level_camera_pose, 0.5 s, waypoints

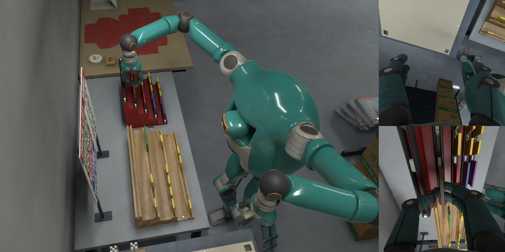R -225 1078 1190, 1 100 1, 98 -1 18, 0, tips 0 -9 145, 12 9 146, -12 9 146. L 229 928 419, 0 100 0, -43 0 91, 126, tips 0 75 145, 12 -74 147, -12 -74 147. Base. Camera 2083, 3 76 65, 100 -4 0
R444769547501600501598499518000t500500500i500500500m500500500 L557732355500600500457500591126t500500500i500500500m500500500 B500500500

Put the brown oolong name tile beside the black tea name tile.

R444771546501600501598499519000t500516492i500488495m500487494
